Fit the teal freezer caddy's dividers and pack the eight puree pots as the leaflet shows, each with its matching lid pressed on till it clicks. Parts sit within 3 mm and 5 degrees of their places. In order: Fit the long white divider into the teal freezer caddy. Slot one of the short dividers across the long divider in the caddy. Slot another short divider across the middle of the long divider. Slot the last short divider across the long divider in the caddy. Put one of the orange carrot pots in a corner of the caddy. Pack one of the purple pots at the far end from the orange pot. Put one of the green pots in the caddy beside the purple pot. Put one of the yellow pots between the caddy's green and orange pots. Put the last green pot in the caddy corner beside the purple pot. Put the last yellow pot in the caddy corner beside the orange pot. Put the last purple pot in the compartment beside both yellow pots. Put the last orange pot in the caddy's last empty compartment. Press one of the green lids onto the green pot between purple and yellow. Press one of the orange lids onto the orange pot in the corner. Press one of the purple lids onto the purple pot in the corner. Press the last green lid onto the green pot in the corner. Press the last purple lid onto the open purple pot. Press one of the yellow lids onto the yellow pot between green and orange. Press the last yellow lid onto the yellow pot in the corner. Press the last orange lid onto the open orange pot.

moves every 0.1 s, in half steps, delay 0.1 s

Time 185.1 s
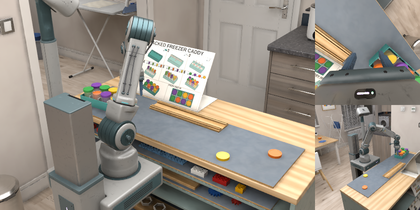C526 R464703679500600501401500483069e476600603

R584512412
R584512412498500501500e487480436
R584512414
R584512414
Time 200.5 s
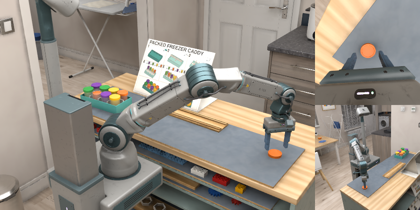C526 R608718587500600500402500482068e529632558

R497538499
R498532501
R500518500
hold
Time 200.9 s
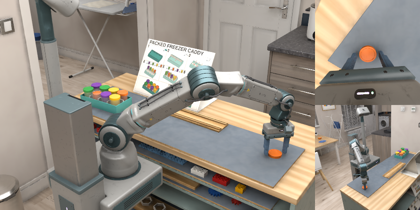C526 R608724587500600500402500482068e531634558

R500500500
R498500501500500500472
hold
hold
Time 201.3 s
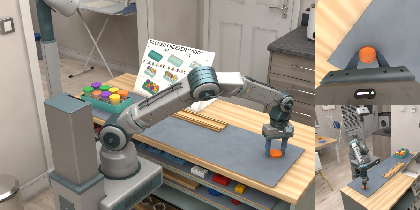C526 R607725587500600500402500482053e530634558

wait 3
R500492500
R495482504
R470470520e477470497
R437464537
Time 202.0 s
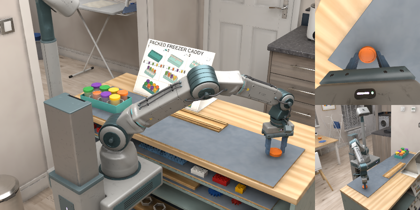C526 R605722588500600500402500482053e529631558

R415468549
R403478558
R401488562
R400488560
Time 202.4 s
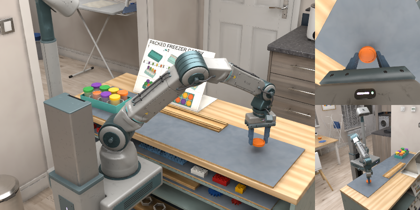C526 R587717600500600500402500482053e518618561

R400488560
R400488560e449458523
R401488562e451462522
R402488559
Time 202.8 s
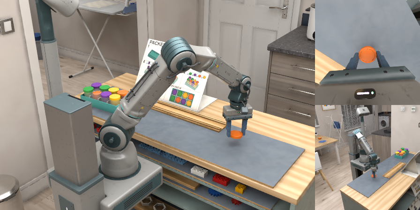C526 R566714612500600500402500482053e507609566

R402488559
R400488560
R402486561500500500500
R401486562
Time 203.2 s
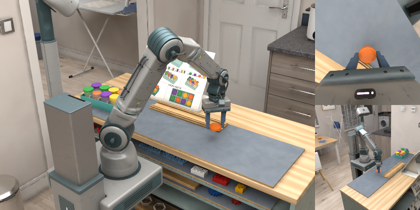C526 R546712625500600500402500482053e496602573

R401488562
R402488559
R402488559e460484522
R402488559e463488521
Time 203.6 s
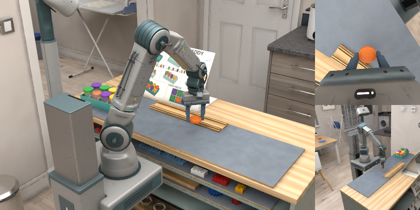C526 R526709637500600500402500482053e486598578

R402488561e466490522
R402488561500500500500e469492523
R401488562
R402488559
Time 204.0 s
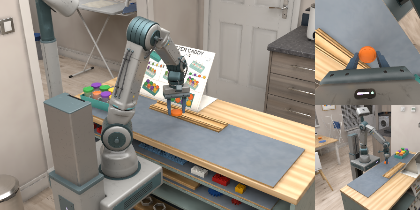C526 R506707650500600500402500483053e480596583

R402488561
R402488561
R401490562
R402490561
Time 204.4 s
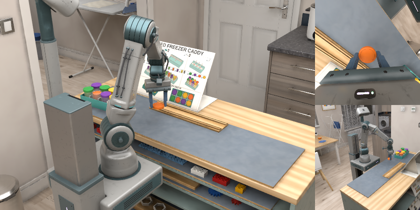C526 R485704662500600500402500483053e477597590

R402488561502500499500
R402488561
R401488562
R401488562e505522561
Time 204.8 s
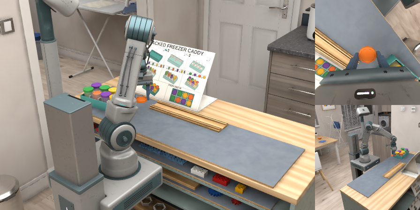C526 R465702675500600500402500483053e477599599

R402490561
R402490561
R401492562
R401494562
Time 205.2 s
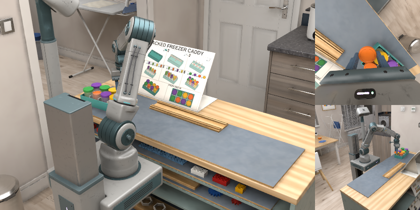C526 R445700687500600500402500483053e475604613

R401494562
R401494562502500499500
R402494561
R405496558e458544569
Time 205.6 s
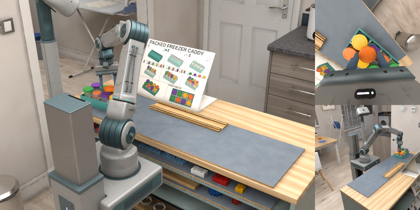C526 R424699700500600500401500483053e468612629

R422496546
R443496534
R471496517
R490500507
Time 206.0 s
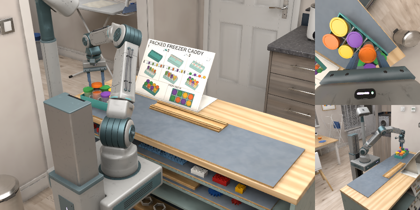C526 R412698708500600500402500483053e461618638

hold
hold
hold
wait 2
R503510497
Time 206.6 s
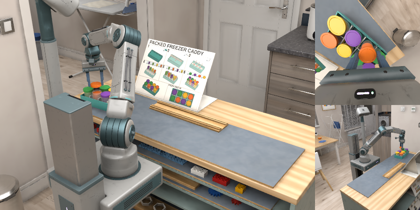C526 R412698708500600500402500483053e461618638

R504522494
R504530494
R503530497
R501526497
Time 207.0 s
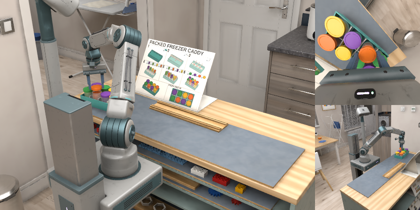C526 R413704707500600500401500483053e462619638

R500520500
R500518500
R500520500
R500522500
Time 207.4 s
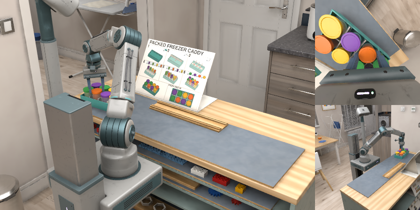C526 R413708707500600500402500483053e462620639

R499522498
R500524500
hold
R502512499
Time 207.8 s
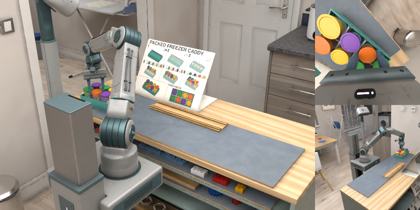C526 R412708707500600501402500483053e462620640

R502500499
R502492499
R500484500
hold
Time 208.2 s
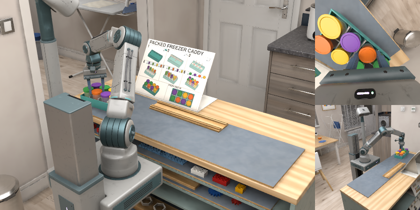C526 R413707707500600500401500483053e462620639

hold
hold
R502498499
hold
hold
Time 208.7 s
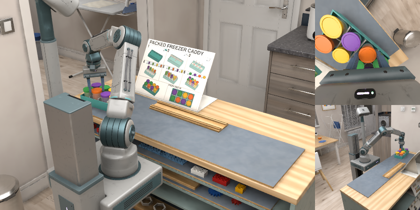C526 R413706707500600500402500483053e462619639

hold
R498506501
R498512501
R498512501
R500508500500500500516
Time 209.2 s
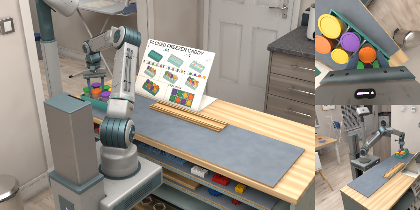C526 R412708707500600500402500483053e461620639

hold
hold
hold
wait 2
R501478497
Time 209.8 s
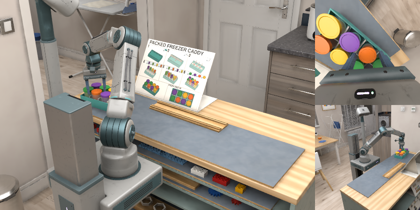C526 R412708707500600500402500483069e461620640

R498454496500500500540
R491428491500500500540e501480478
R483418481500500500539
R475414468
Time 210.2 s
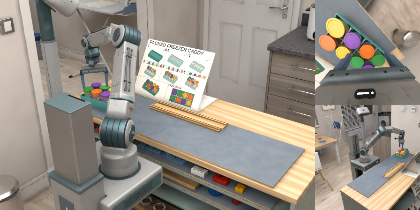C526 R411696705500600500401500483110e461616635

R467422456
R470440461
R479460472
R489480485
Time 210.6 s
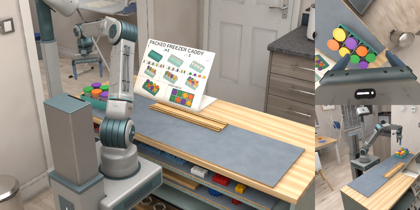C526 R405683698500600500402500483110e458611628

R496492495
hold
hold
hold
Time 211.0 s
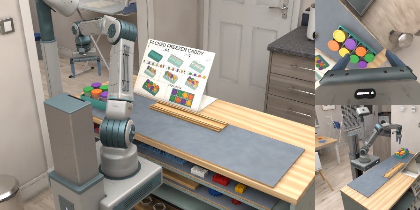C526 R404682697500600500402500483110e458610628

hold
hold
hold
hold
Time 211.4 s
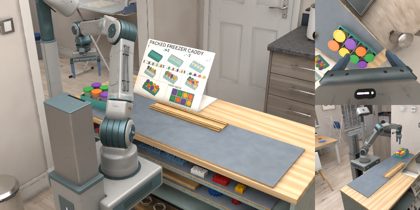C526 R404682697500600500402500483110e458610628

hold
hold
hold
hold
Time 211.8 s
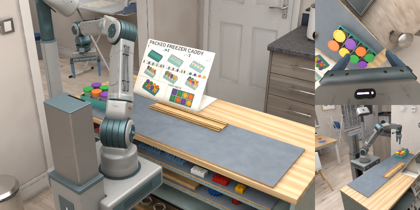C526 R404682697500600500402500483110e458610628

done
